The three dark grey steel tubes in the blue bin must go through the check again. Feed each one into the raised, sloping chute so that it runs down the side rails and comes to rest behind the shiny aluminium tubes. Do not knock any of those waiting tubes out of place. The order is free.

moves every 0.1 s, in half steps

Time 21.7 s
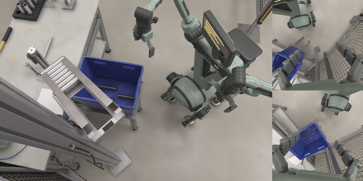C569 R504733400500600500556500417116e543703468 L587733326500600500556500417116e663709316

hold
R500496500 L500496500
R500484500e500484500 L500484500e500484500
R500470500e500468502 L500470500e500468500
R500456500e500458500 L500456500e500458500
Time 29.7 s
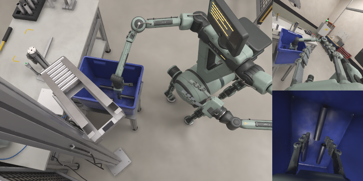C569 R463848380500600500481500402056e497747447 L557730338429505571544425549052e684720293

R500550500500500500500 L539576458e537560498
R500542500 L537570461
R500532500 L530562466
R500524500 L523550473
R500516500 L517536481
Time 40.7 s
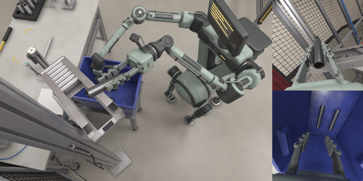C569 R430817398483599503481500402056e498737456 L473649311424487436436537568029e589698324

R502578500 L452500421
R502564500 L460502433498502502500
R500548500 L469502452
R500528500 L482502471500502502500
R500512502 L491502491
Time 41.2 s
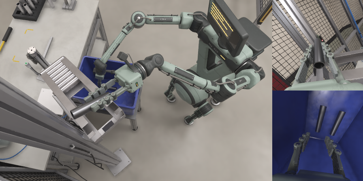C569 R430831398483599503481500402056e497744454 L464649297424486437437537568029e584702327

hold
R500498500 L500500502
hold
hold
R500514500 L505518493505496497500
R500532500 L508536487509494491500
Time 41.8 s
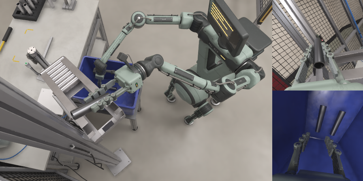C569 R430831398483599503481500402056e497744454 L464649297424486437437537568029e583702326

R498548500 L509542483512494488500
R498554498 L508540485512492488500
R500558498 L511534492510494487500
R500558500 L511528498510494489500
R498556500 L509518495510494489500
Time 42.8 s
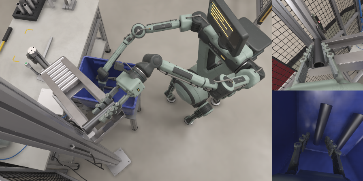C569 R429857398483599503481500402056e497760447 L468664292431513429436537568029e581702330

R500508500 L500502500503498496500
hold
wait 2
R500498500500500500460 L500500500500500500510
R500500500500500500460
R500500500500500500460
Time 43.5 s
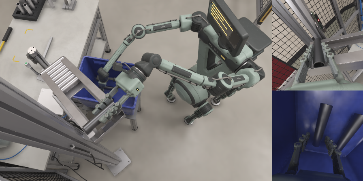C569 R429858398483599503481500402056e498761446 L468664292432515428436537568029e580701333

hold
hold
R500500500500500500460
R500500500502500500460
R500500500500500500470
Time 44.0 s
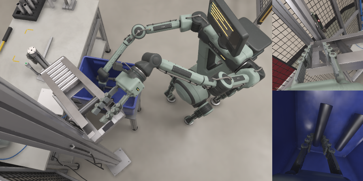C569 R429858398483598503481500402029e498761446 L468664292432515428436537568039e580701333

hold
hold
R500496500 L500498502
R500476500 L499488508495502505500
R500450500 L497474518490506511500
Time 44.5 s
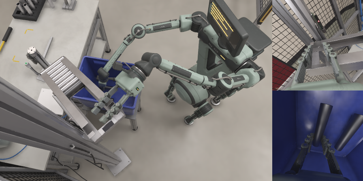C569 R429858398483598503481500402029e497760447 L468664293432515428436537568039e581701332

R500424500e494448513 L505460529485508516500
R500410500e497442520 L514454549483510519500
R500398500e500444524 L529458570485510518500
R500392500e502444523 L541466584488508514500
R500388500e503444517 L548480591492506509500
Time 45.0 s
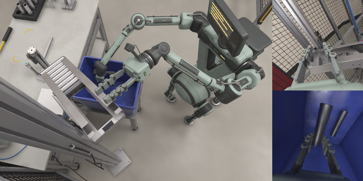C569 R429832398483598503481500402029e497744453 L473653309425493434436536568039e588699323

R502390498e506448511 L548496593500504502500e527476496
R500392500 L544516592508504499500
R500390500 L538536589516508499500
R505390497498500500500 L528556579525510498500
R509392491494498499500 L517570568531512497500
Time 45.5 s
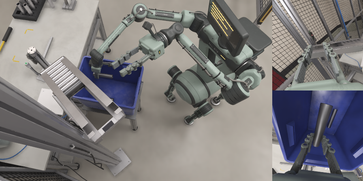C569 R430802398483598502481499402029e499731457 L484659333421498439441528575039e593696321

R516394486488498496500 L507578554535514496500
R525396482481498495500 L501582541535516496500
R537402474475496494500e516466539 L497582532535516496500
R544410469469496493500e515472543 L495582532535516496500
R546420465465496492500 L495582532535514496500
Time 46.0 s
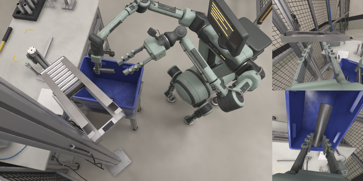C569 R438775392487597482483480403029e503722466 L485681345413517454454503589039e590705315

R549430463463496492500 L495580530533514495500
R550438464463496492500 L495580530533516495500
R550444466463494492500 L495580530533516495500e494548473
R548446465463494492500 L495580530533516495500
R548446465463496490500 L495578532533516495500
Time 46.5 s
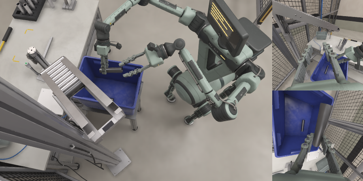C569 R450759383493588452485452414029e505723479 L484701352409531472465479591039e587718307

R549444463463496490500 L495578532533514495500
R548446465463494492500e508514536 L495578530533514497500
R546450469465494492500 L497572528531514497500
R541454472469496493500 L498564526527514496500
R530464478477498494500 L497548520521510497500
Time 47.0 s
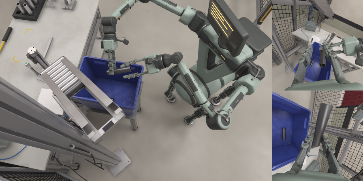C569 R464744373502565424484426435029e507727488 L482723361408539498477451584039e586735302

R521474485482498497500 L498534514516506499500
R511486492490498498500 L499518508508504499500
L500506502
hold
hold
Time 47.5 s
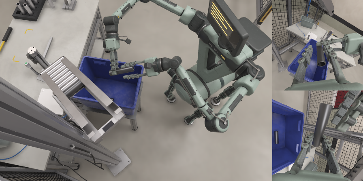C569 R467741371504559419483421441029e507729490 L482728363408540504479445581039e586740301

L490518511500500500513
L480536521
L475546526
L478540523
L487524516e491506509
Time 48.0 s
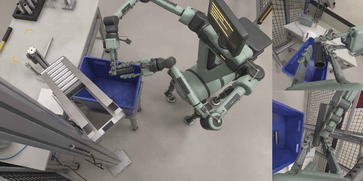C569 R467741371503559419483421441029e507729490 L477738368409540504479445581039e582745304

L495506505
hold
hold
hold
hold
L500500498500500500460
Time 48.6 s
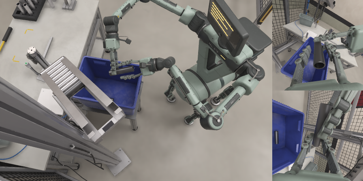C569 R467741371503559419483421441029e507729490 L477738368408540504479445581052e582744304

L500500498500498500460
L500500500500498500460
hold
hold
L502500500500502500460
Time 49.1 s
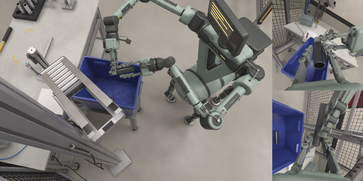C569 R467741371504559420483421441029e507729490 L477738368408540503479445581030e582744304

L502500500500502500465
L500500500500500500500
L500500500
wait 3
R500500502500500498527
hold
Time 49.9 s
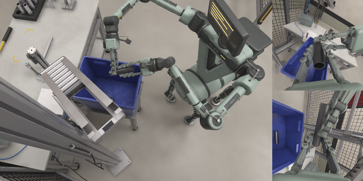C569 R467741371503559420483421441029e507729490 L477738368408540504479445581029e582744304

R500498500
hold
R502500500500500500500
hold
hold
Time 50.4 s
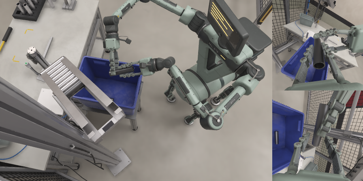C569 R467741371504559419483421441056e507729490 L477738368408540504479445581029e582744304

hold
R499496508
R498484522
R494478536504500503500
R485482544510502504500
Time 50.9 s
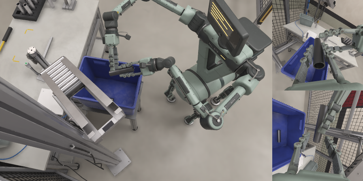C569 R465737377503561421484422440056e508729492 L477738368408540504479445581029e582744304

R472502536515504507500 L503488496496498501500
R463530516521504509500 L504470488490494500500
R457548501527506510500e493478468 L505450481482492501500
R456554495527506510500 L506434473475490502500
R456552495526506512500 L509420467471488503500
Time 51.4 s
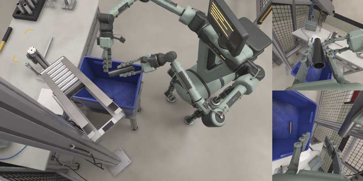C569 R455747380494576435487435425056e507725486 L478726363408539491474458587029e582736306

R456554495528508513500 L512412465469486503500
R456552495526508512500 L512410463467484503500
R456552495526506512500 L510408463467484505500
R456554495526506512500 L510408465467486505500e515432523
R457552493526506512500 L510410463467484503500e519434523
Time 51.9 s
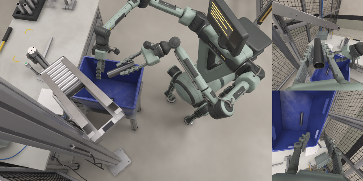C569 R442762378481589457488455411056e504722473 L481701353410529467462485591029e585717311

R456556495526508512500 L512408461467484505500
R456560495526508514500e493494444 L512408463465486504500
R458568495524506512500e493500444 L510408465465486502500
R462572496524506512500 L510408465467484503500
R466578497522506512500 L508408461467484505500
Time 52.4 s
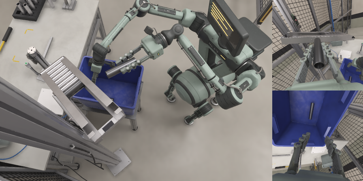C569 R431780377470593481486476404056e502722457 L483676343416513447449513585029e589702318

R470580495517504509500 L506410452467486505500
R476582496513504506500 L499414443467486503500
R482582497511502506500 L489422433469488503500
R488584498507502505500 L480434422475490504500
R494586499 L470452410481492503500
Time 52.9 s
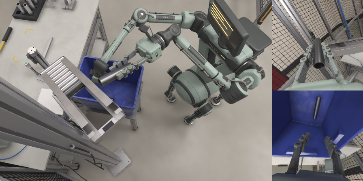C569 R426803376465593492484486402056e499731447 L480655324423496436439533572029e592696322

R498586500 L460472406486494502500
R500584500 L452490407492496501500
R500580500e496530487 L452500411
R500574500 L455506418
R500560500 L462508433
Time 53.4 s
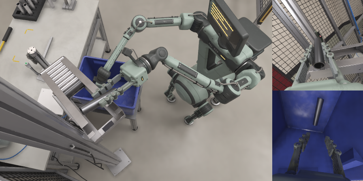C569 R425825376464593492484486402056e498741444 L468653300425493434437537568029e586700324

R500544500 L472506451500500500500
R500526502 L482504473
R502510500 L493502491
R502502500
hold
hold
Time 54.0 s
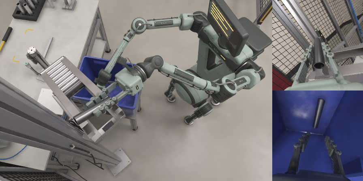C569 R425830376464593492484486402056e498744443 L465654295425493434436537568029e583702326

hold
hold
L498500502
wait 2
R500520500 L503520496507498493500
R500540500500502500500 L507536493512496488500
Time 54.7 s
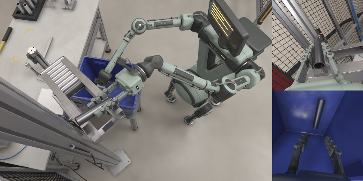C569 R426833376464593492484486402056e498745443 L465657295426498433437536569029e583702327

R500560500 L509536491512494488500
R498566500500502500500 L511526494510494489500
R500570500500504500500 L508516499508494489500
R500570500500504502500 L504510499510494489500
R500560500 L503508496508496491500
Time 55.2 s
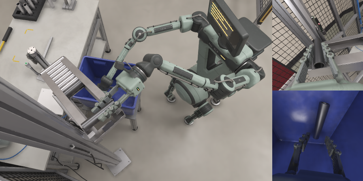C569 R425852376464593494481486403056e498756438 L467663293430512430437536569029e582701329

R500542500 L502508498505496495500
R500528500 L503508496505496495500
R500520500500500500500 L500508498505496495500
R500510500
hold
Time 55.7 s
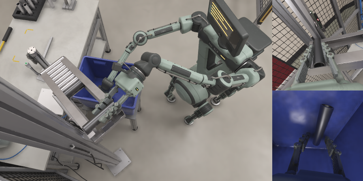C569 R425858376464593494481486403056e499762435 L467665292433517428437536568029e580701334

L502498500500500500500
hold
hold
hold
L500498500500500500500
hold
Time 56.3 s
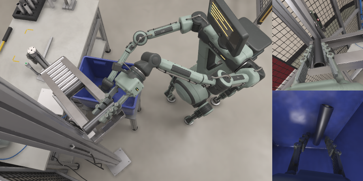C569 R425858376464593494481486403056e499762435 L467665292433518428437536568029e580701334

L502498500
L502498498
hold
hold
R500500502500500500460 L500500502500500500510
R500500500500500500460
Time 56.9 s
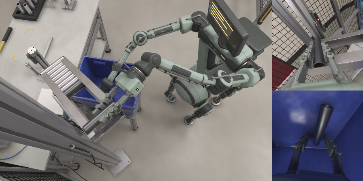C569 R425858376464593494481486403056e499762436 L468665292433518428437536568029e580701334

R500500500500500500460
hold
R500500500500500500460
R500500500500500500461
hold
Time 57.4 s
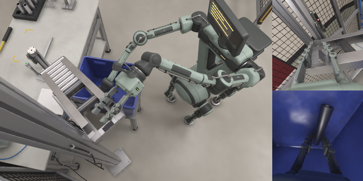C569 R425858376464593494481486403029e499762435 L468665292433518428437536568039e580701334

hold
R500488500 L500492502498502502500
R500468500 L496480510493504507500
R498442500 L500466522488506514500
R500420500 L510454540483510518500
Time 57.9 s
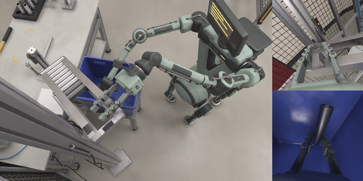C569 R425852377464593494481486403029e498758438 L467661295430510429437536568039e581701332

R500408500 L521452556483510519500
R500400498e497438518 L536458577485510518500
R500396500e499438516 L544472590490508511500
R500394500e501444516 L550488591497504506500
R500396500e504448515 L546506593504502503500
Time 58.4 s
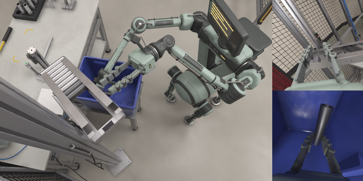C569 R425825376464593494481486403029e498742444 L477652316424493435437536569039e591697323

R500398500 L542524592512504500500
R502398498 L535544585521508497500
R504398499498500500500 L526562577527512496500
R511398498494500499500 L512576563531514497500
R516400499490498496500 L503580547535516496500
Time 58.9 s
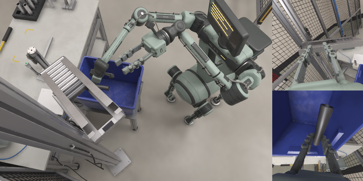C569 R426797376464593492481484403029e500729448 L485665338419505442444522580039e592697320

R527402496485498495500 L498582536535516496500
R537404494479496495500e512462551 L497582532535514496500e492532474
R545410495475496494500e513468559 L495582532535514496500
R553416496471496491500e513480569 L495580532533516495500
R558424493467494491500e511492571 L495582530533516497500
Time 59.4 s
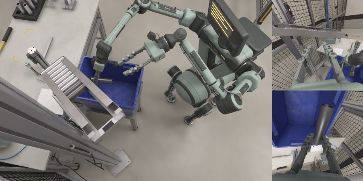C569 R437772375469591471483465408029e503720464 L484687347412524459457496590039e589707313

R558430491465492490500e513500571 L495580532535514498500
R558438493465494490500e511506567 L495580532535514496500
R560440493465494490500 L495580532533516495500
R560440493465494490500 L495578532533516497500
R560440493467494489500 L497580532533516497500
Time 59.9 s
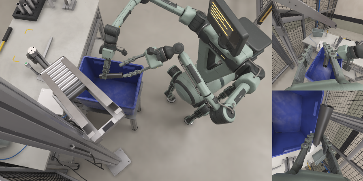C569 R453754373478578442485439423029e507722482 L483709356408536482470467590039e587723306

R556444493467494491500 L497576530531514497500
R552448492469494491500 L496568526529512497500
R543456495475494492500 L496556522525512498500
R533468497481496495500 L497544516518510499500
R521480497488498496500 L498526510510506500500
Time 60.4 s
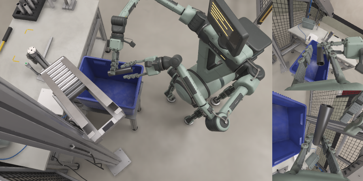C569 R466741372485563423483422439029e510727493 L482727362408540502479446581039e586739301

R508490499494498497500 L499510506504502499500
hold
R500500500
hold
L495510507500500500513
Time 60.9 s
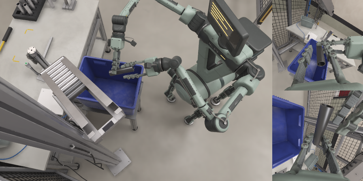C569 R467740372487561422483421441029e510727493 L482728363408540504479445581039e586740301

L485528516
L476542522e484514514
L474544524498498500500
L483532519
L492514509
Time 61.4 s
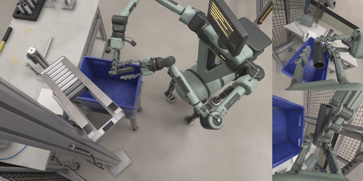C569 R467740372487561422483421441029e510727493 L477737368408540503478445581052e582743304

hold
L500502500
L500502500500500498500
hold
L500498500
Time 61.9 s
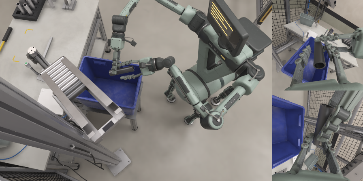C569 R467740372487561422483421441029e510727493 L477738368409541503478445581052e582744304

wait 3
L500500500500500500460
L500500500500500500460
L500500500500500500460
hold
L502500500500500500460
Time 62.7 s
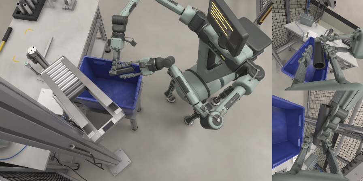C569 R467740372487561422483421441029e510727493 L477738368409541503478445581031e582744304

L502500500500500500462
hold
L500500500
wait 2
R500500500500500500527
hold
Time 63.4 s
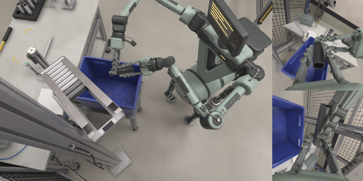C569 R467740372487561422483421441029e510727493 L477738368409541503478445581029e582744304

hold
hold
hold
hold
R501498504e504492503
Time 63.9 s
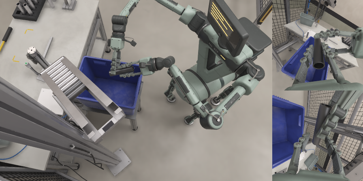C569 R467740372487561422483421441056e510727493 L477738368409541503478445581029e582744304

R503488517
R507474534
R512464553
R518458566 L500494498
R526458575 L503478492494496501500
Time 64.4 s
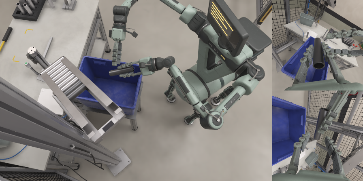C569 R469734381486561422483421441056e514728500 L477738368409541503478445581029e582744304

R532462580 L507460485486494502500
R532466578 L507440479477490502500
R529472570 L509426471473488504500
R524478554 L510416465469486503500
R516486537 L510412461467486503500
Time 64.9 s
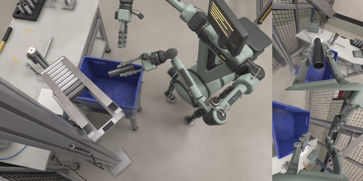C569 R477724402486561422483421441056e521733512 L478721361409538486471463588029e582730307

R509492520 L510408463467486505500e513428520
L510408463467486505500e515430523
L510408463467484505500e515436523
L512408463467484505500
L512410463467486503500
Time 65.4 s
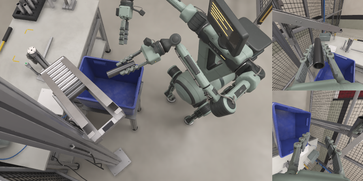C569 R478723404487561422483421441056e522734513 L481698352411528464460488591029e586711313

L510408463467486503500
L510408463465484504500
L512410463465484504500
L509408457467486505500
L502410448467486503500
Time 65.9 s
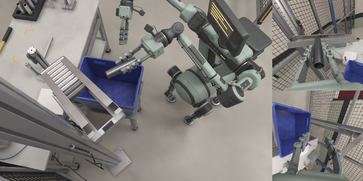C569 R478723404487561422483421441056e522734513 L484671340418509444446518582029e590699320

L494418436469486503500
L483428428471488503500
L473444417477492502500
L464462409484494501500
L457482404489496502500
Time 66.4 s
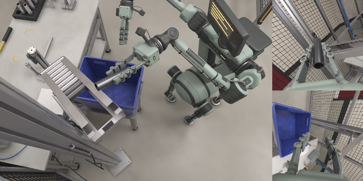C569 R478723404487561422483421441056e522734513 L478653319424494435438535570029e591696323

L452496407496498501500
L453504415
L457506426
L467508442
L476506460
